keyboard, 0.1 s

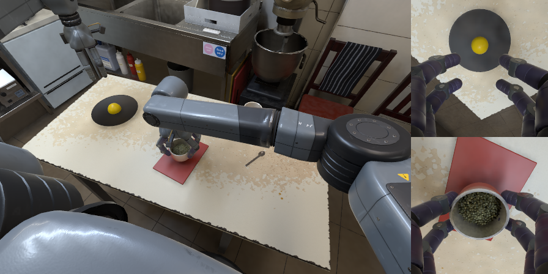R -95 615 429, 0 100 1, -99 0 13, 61, tips 23 -40 175, 22 41 175, -22 40 175, -22 -43 175. L -443 455 703, 0 100 0, 54 0 -84, 56, tips 22 38 176, 22 -38 176, -22 -38 176, -22 38 176. Camera 675, 0 78 62, 100 0 0

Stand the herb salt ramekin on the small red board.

R> f3 x14 L> x1
